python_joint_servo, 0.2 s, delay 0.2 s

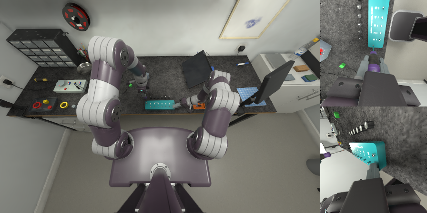R joints 18 62 35 77 67 56 -84, 395 -119 47, -1 81 -59, 2 -59 -81, 0. L joints -12 27 23 101 -1 29 -84, 427 113 197, 0 1 -100, -99 11 0, 30. Torso joints 751. Base. Head 0 64. Camera 1 0 856, 44 0 -90, 0 -100 0
right.servo_j([0.316, 1.085, 0.613, 1.344, 1.175, 0.974, -1.466])
right.gripper.move(0.000)
left.servo_j([-0.207, 0.468, 0.405, 1.770, -0.017, 0.500, -1.461])
left.gripper.move(0.030)
torso.move(0.751)
base.move(0.000, 0.000, 0.000)
head.move(0.000, 1.119)

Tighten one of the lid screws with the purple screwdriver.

right.servo_j([0.308, 1.090, 0.616, 1.340, 1.186, 0.955, -1.469])
left.servo_j([-0.196, 0.469, 0.419, 1.769, -0.007, 0.482, -2.402])
left.gripper.move(0.000)
torso.move(0.750)
